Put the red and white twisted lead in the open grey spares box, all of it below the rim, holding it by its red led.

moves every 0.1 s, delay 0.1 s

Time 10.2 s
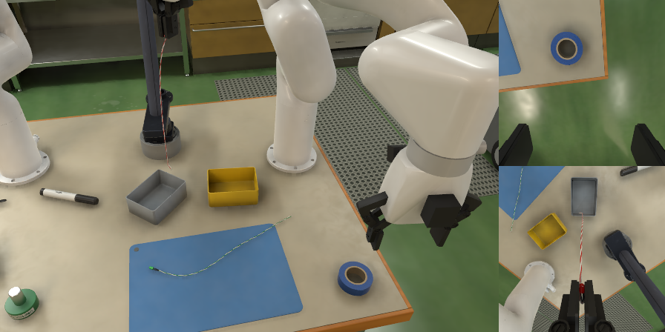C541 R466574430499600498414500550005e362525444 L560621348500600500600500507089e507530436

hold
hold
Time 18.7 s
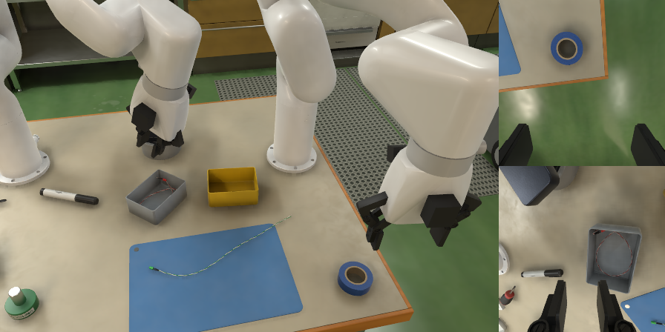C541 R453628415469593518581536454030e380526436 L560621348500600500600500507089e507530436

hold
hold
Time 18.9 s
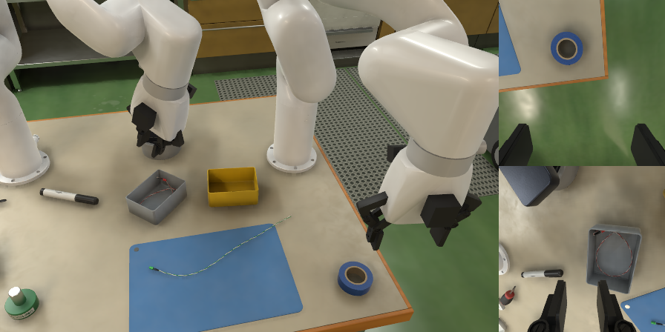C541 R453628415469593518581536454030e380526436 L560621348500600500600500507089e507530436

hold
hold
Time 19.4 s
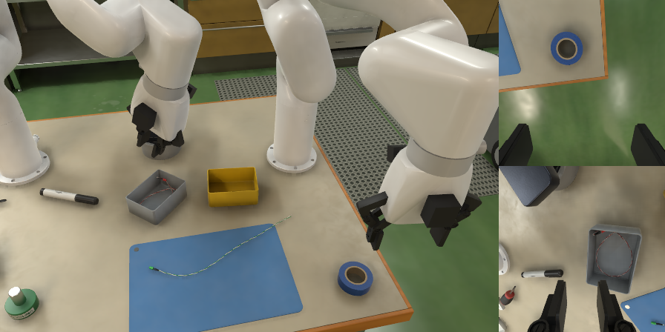C541 R453628415469593518581536454030e380526436 L560621348500600500600500507089e507530436

done
